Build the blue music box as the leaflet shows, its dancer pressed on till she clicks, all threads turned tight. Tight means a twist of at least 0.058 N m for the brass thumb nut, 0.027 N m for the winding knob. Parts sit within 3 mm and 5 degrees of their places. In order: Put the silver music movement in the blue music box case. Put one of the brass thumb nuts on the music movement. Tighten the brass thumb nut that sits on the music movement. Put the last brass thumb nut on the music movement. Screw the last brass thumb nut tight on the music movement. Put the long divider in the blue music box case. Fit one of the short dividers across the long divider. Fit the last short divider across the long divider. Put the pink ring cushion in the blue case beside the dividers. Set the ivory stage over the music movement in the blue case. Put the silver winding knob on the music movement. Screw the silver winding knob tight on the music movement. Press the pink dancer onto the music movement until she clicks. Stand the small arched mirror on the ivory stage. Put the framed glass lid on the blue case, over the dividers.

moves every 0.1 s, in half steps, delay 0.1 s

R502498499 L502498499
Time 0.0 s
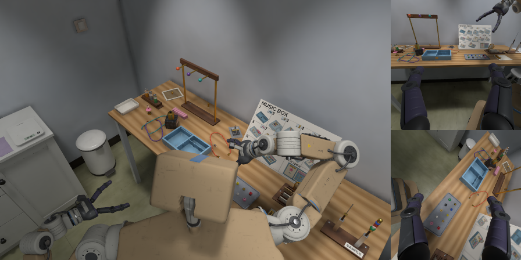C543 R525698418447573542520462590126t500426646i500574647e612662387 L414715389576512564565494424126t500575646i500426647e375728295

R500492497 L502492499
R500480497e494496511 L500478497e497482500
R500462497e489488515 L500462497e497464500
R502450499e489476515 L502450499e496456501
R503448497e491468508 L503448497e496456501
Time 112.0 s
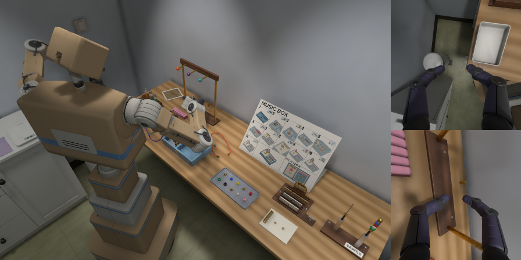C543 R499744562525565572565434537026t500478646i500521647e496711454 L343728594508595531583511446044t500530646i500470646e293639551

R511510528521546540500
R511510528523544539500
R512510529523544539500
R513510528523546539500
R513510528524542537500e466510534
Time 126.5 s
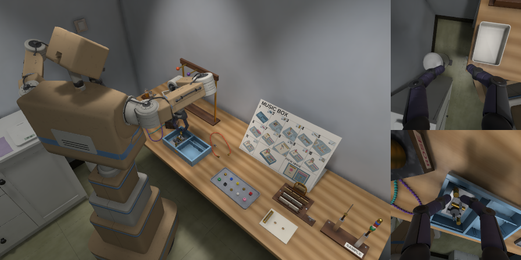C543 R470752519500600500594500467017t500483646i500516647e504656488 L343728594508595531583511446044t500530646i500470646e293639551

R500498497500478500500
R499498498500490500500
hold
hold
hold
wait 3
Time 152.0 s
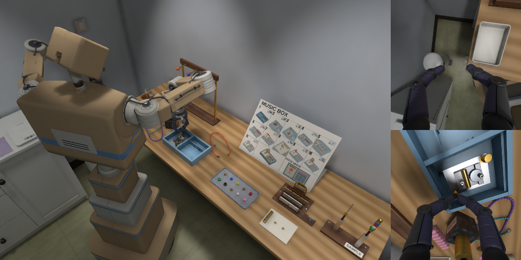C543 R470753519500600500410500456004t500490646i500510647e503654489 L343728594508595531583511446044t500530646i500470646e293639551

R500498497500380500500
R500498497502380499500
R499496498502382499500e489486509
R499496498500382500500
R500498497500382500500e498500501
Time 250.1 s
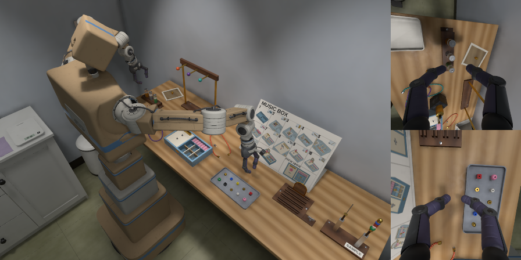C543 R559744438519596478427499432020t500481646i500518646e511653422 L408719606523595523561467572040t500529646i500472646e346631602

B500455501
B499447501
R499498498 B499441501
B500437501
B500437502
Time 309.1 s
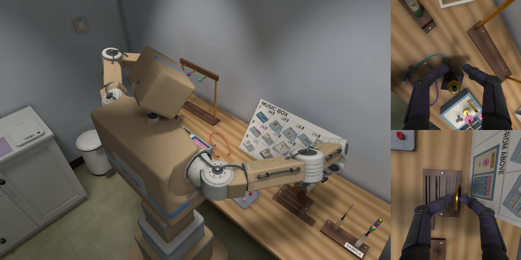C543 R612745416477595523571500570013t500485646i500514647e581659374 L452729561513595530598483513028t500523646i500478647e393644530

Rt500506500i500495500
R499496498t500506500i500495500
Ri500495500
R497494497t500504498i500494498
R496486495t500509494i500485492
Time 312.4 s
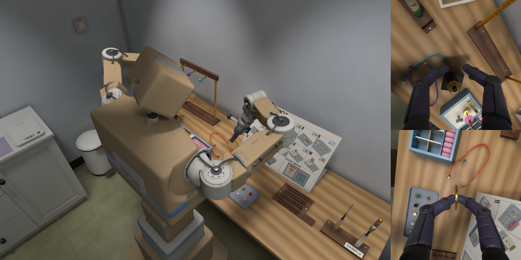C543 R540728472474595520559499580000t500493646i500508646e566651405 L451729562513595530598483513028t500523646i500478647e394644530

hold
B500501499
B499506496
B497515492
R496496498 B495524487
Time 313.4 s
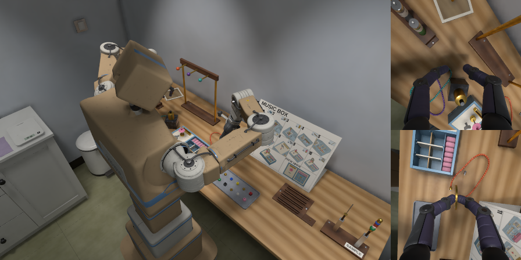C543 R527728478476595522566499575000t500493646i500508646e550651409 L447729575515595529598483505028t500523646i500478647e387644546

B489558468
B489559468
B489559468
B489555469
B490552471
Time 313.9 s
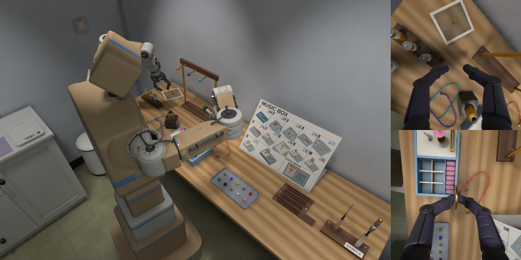C543 R510728488479595524575499567000t500493646i500508646e524651416 L441729594518595526598483493028t500523646i500478647e379644572

B491549473
B492543477
B493535481
B494527485
B496519489
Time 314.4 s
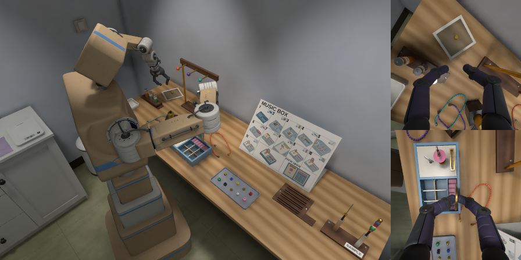C543 R498728497481595526580499560000t500493646i500508646e505651424 L439729608521595525597483485028t500523646i500478647e375644593

B498509495
hold
hold
hold
hold
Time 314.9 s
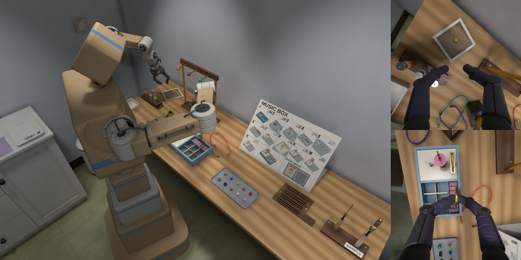C543 R496728497481595527581500559000t500493646i500508646e501651426 L439729610521595525597483483028t500523646i500478647e375644598

hold
hold
hold
R496496498
R488494508
R476490521500496500500
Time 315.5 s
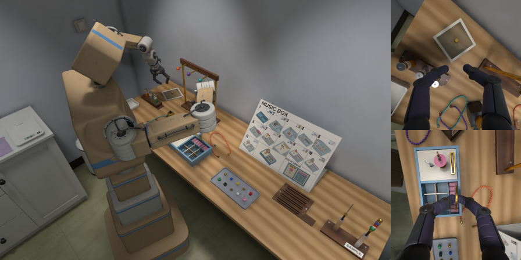C543 R496728498481595527581500559000t500493646i500508646e501651426 L439729610521595524597483483028t500523646i500478647e374644598

R454484545500492500500
R437484565500490500500
R434498567500490500500
R443512554500492500500t500515493i500477487
R465518530500494500500
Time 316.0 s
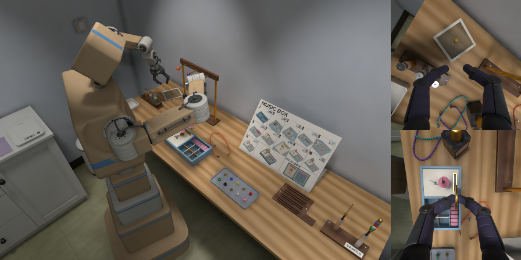C543 R484726511479595525577500564000t500493646i500508646e494650441 L439729610521595524597483483028t500523646i500478647e374644598

R485518510
R496512501
R499504498
hold
hold
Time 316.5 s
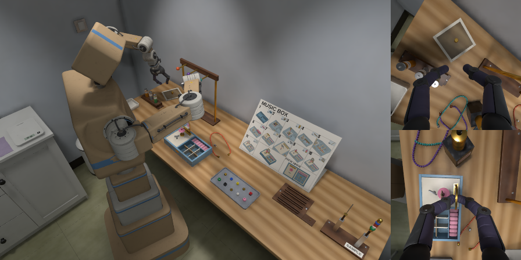C543 R479730516479595524575500566000t500493646i500508646e490653446 L439729610521595525597483483028t500523646i500478647e374644598

hold
hold
hold
R498498494503500500500
R499498493504500502500
R499498493505498503500
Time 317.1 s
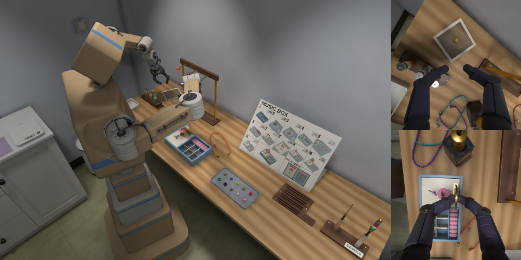C543 R479730516479595525575500566000t500493646i500508646e490653445 L439729610521595524597483483028t500523646i500478647e374644598

R499500493508498503500
R499500493511500504500
R499500493511500504500
R499500493510500502500
R499500493510500502500
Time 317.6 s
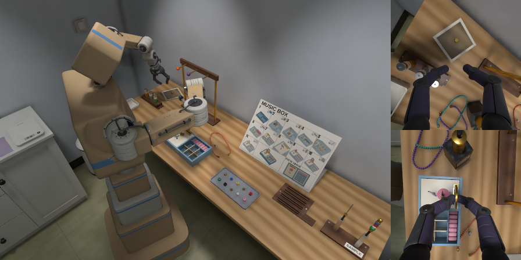C543 R479731515476592531575497566000t500493646i500508646e495656440 L439729610521595524597483483028t500523646i500478647e374644598

hold
R499500496504500502500
R499502496
R499504496
R497506497
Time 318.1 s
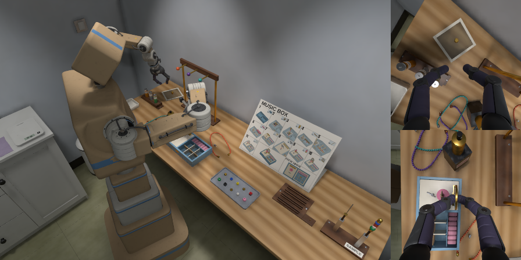C543 R479732515474590536575495566000t500493646i500508646e497659436 L439729610521595524597483483028t500523646i500478647e374644598

R497508497e498498507
R500504494
R503498492
R503496492
R502498493499500498500
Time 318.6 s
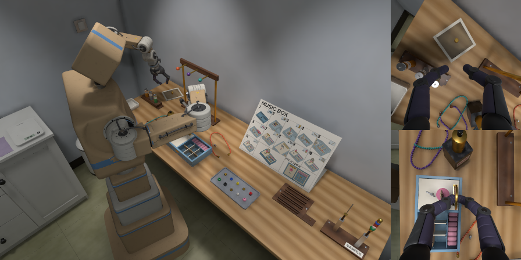C543 R480733514475590536575495566000t500493646i500508646e497658435 L439729610521595524597483483028t500523646i500478647e374644598

R496500498493500495500
R491502505491500492500
R491502508488500489500
R490504506488500489500
R491506502493500492500
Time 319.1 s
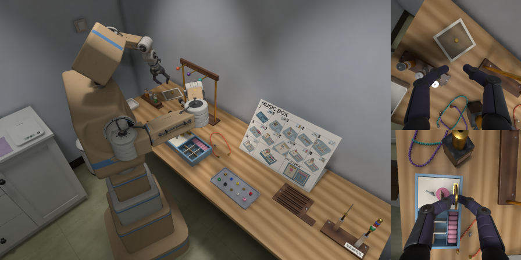C543 R479734515479593530574495567000t500493646i500508646e494657441 L439729610521595524597483483028t500523646i500478647e374644598

R497506500
R499504496
hold
R497498497
hold
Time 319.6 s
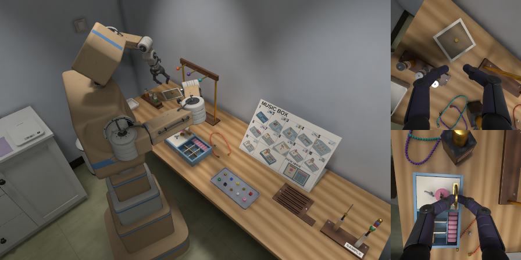C543 R478736516482594527574495567000t500493646i500508646e492657444 L439729610521595524597483483028t500523646i500478647e374644598

hold
hold
Rt500508496i500488494 L507508505501500502500t500501500i500499500
Rt500501500i500499500 L516522515505498503500
Rt500498500i500502500 L529544531512496511500
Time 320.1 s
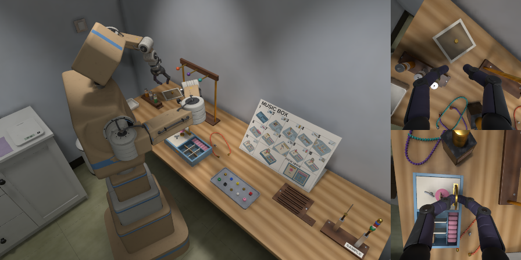C543 R478736516482594528574495567000t500493646i500509646e492657444 L440730611520595525597484483029t500523646i500478647e375644598

R500494497t500496500i500503500 L541562541519496516500e600530485
R500484497t500493499i500505499 L538572541519496516500e599546481
R500470494 L528568536517496514500
R504456483499500498500t500497500i500502500 L515546524512498508500
R514448464498500494500 L505526512508500503500
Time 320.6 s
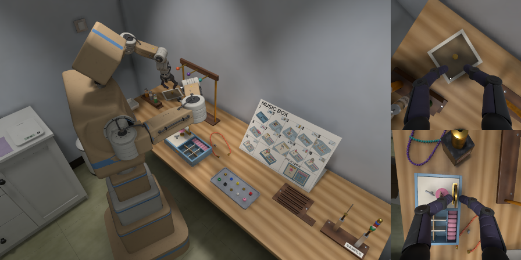C543 R479732516482594528574495567012t500486646i500514646e492655443 L449747622506592538599499486030t500523646i500477647e397652594

R534460432497502490500 L498510504
R554478403495502485500 L500502500
R567496385494502481500e538484415
R567508382492502478500e532488415
R566514383490502477500e525494418
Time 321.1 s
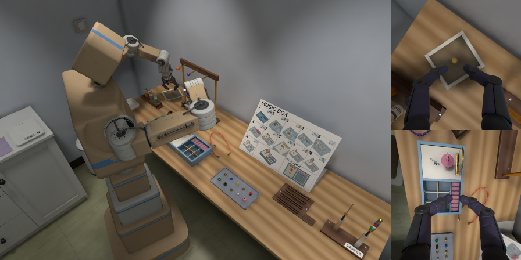C543 R492726494495597524574487566012t500485646i500514646e501648427 L449750624506591540599500486030t500523646i500477647e400655592

R566518383492502475500e518496419
R567524382492504475500
R565526386492504475500
R564526387492502478500
R561528390493502480500
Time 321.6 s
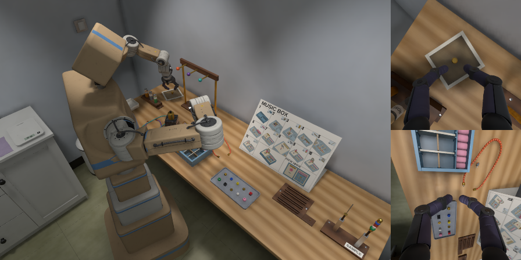C543 R511732463518597518572475565012t500485646i500514646e505648403 L449750624506591540599500486030t500523646i500477647e400656593

R554526403494502484500
R543520424495502488500e492510441
R528512450496502493500
R515506471499500496500
R505502485
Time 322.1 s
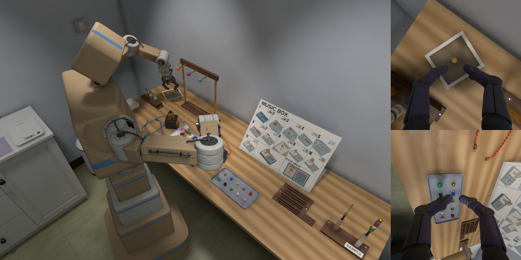C543 R523738442529595513570470565012t500485646i500514646e504652384 L449750624506591541599500486030t500523646i500477647e400655593

R502500493
R500498497
hold
hold
hold
hold
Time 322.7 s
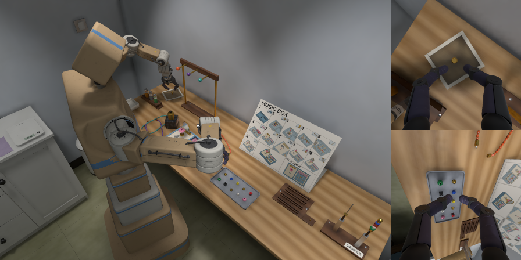C543 R524739441529595514569469565012t500485646i500514646e504653382 L449750624506591541599500486030t500523646i500477647e400655593

hold
hold
R496498501
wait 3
L496504501500498500500
L494512505
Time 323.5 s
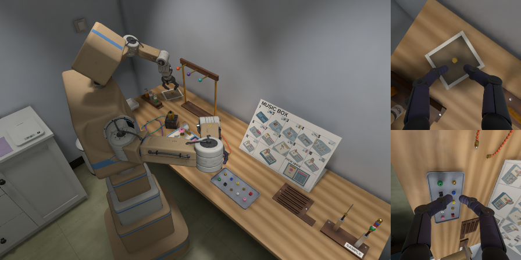C543 R523739442529595514569469565012t500485646i500514646e504653383 L449750624506591541599500486030t500523646i500477647e400655593

L495522510
L498530513500498500500
L498530513
L500526513e510532494
R499496498 L499518508e505530496
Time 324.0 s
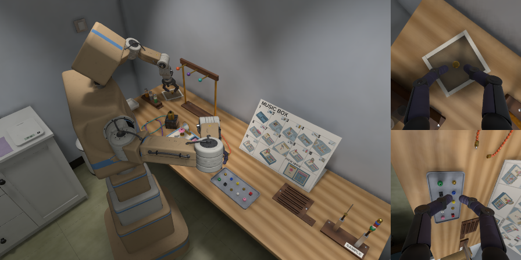C543 R523739442529595514569469565012t500485646i500514646e504653383 L449757627505591540599500487030t500523646i500477647e402660592

L498512504e505520496
Le505506496
hold
L499496498
hold
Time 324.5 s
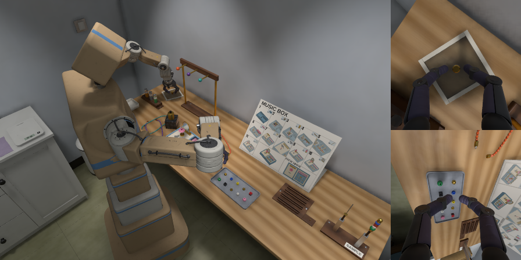C543 R524739442529595514569469565012t500485646i500514646e504653383 L449760629505591540599500487030t500523646i500477647e402664591

hold
Lt500494500i500506500
hold
Lt500494500i500506500
Lt500494500i500506500
Lt500494500i500506500
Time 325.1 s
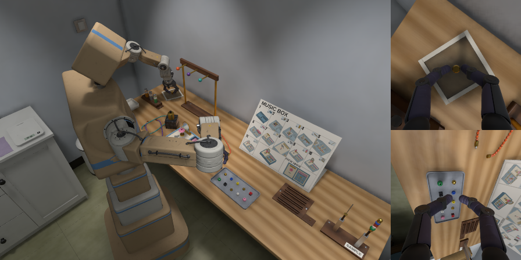C543 R524739442529595514569469565012t500485646i500514646e504653383 L449761629505591540599500487018t500517646i500482647e402664591

Lt500499500i500506500
Lt500495498i500508497
Lt500487494i500519491
Lt500479489i500528484
Lt500477489i500530483
L497494497t500478489
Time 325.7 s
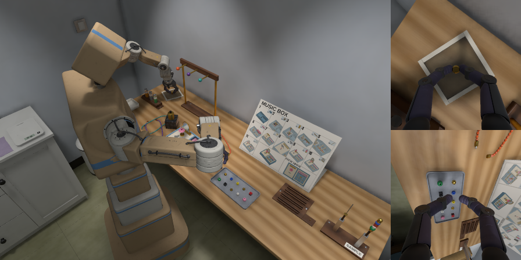C543 R524739442529595514569469565012t500485646i500514646e504653383 L449761629505591540599500487010t500514646i500487646e402664591

L497482497t500484493i500522489
L496466495499498498500t500490496i500514494
L492444488496490495500
L485426476493480492500t500489496i500516493
L482408455490468488500t500486494i500520491
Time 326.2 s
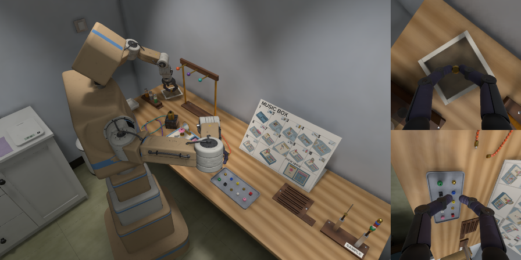C543 R524739442529595514569469565012t500485646i500514646e504653383 L448754628505592539599498490010t500513646i500487647e399660593

L481398432487458485500t500484493i500523489
L487402414484450482500t500482492i500526487e484436500
L491414400482444482500t500481491i500528485e504424489
L494430392481440484500t500479489i500531482e516426481
L499440388480438483500e522434476
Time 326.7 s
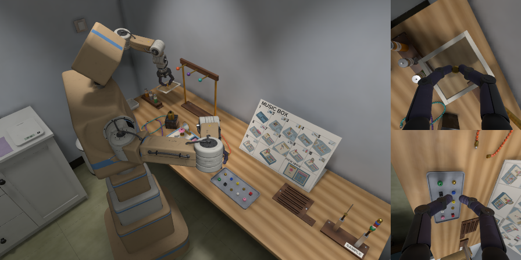C543 R523739442529595514569469565012t500485646i500514646e504653383 L445731609507595530594484529009t500513646i500487647e392644595

L501454391480438486500i500531483e523446475
L503460390478436487500e526450472
L505468393478434490500e530464474
L508472393478434490500e532476475
L510478392477434491500e533474471
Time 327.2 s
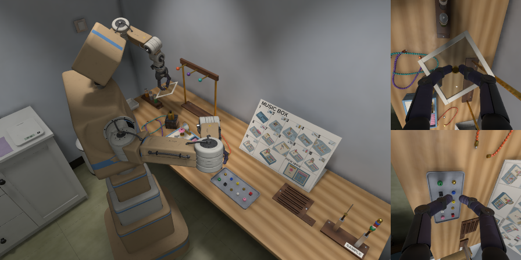C543 R524739442529595514569469565012t500485646i500514646e504653383 L446719580507598517559482578009t500512646i500487646e397630589

L509480394476434494500e533476471
L511484396478432495500
L512490397479434497500
L515494398477436498500
L516494399477434501500
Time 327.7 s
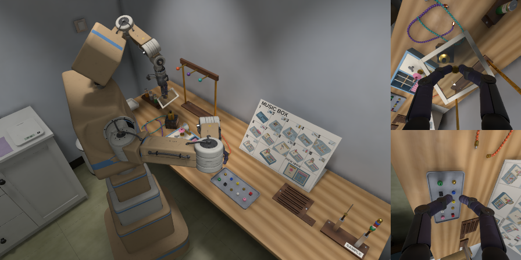C543 R524739441529595514569469565012t500485646i500514646e504653383 L450715552507600503503497600009t500512646i500487646e406626582

L516498399477434504500
L519500399477434504500e547512465
L522504400478436505500e548518464
L524508395480434507500e554532464
L526512396478434508500
